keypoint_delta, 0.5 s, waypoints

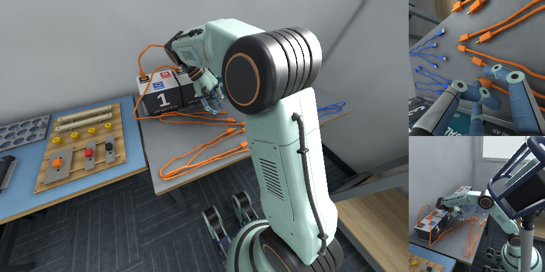R 70 380 425, 60 76 -25, -70 65 30, 31, tips 0 29 102, 18 11 147, -18 11 147. Base. Camera 448, 0 81 59, 100 0 0

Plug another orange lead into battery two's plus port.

R514510493503498500496503503t500500500i500501499m500500500 B500500500
